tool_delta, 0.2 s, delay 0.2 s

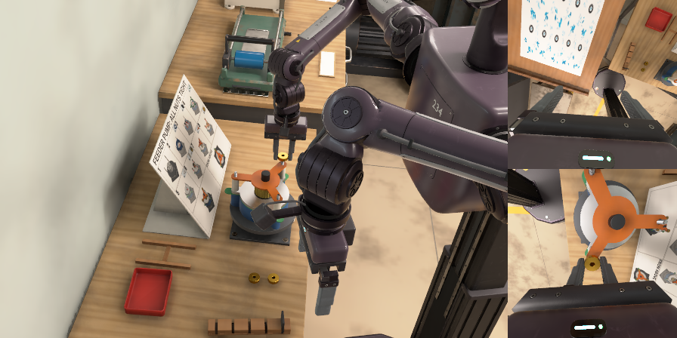R 120 1047 1251, 0 100 0, -100 0 3, 29. L 117 704 561, 0 100 0, -14 0 99, 110. Base. Camera 1245, 2 66 75, 100 -4 0

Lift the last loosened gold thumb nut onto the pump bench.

R470494488501500541471 L499500500500500500500 B500500500
